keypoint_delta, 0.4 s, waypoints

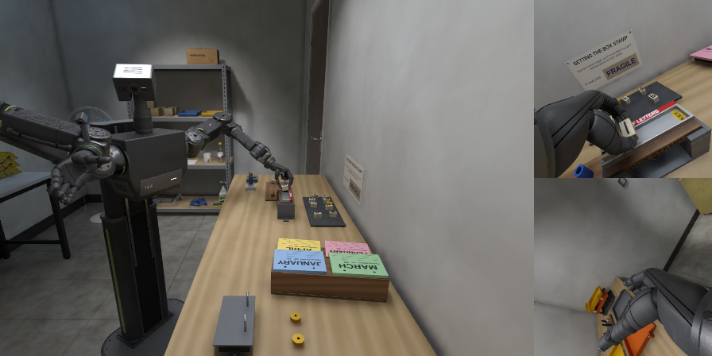R -351 158 538, 77 -2 -64, -59 38 -72, 81, tips 13 -10 103, 18 89 104, 3 90 105, -11 90 102, -24 88 86. L 85 443 1321, 17 94 -31, -98 17 -2, 27, tips 12 -18 104, 20 -58 105, 5 -59 105, -9 -34 51, -18 -34 46. Base. Camera 566, 0 29 96, 100 0 0

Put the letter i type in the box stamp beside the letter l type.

R500500500 L501501502513497500481503498t500492498i500504499m500504499r500499499l500499500 B500499500
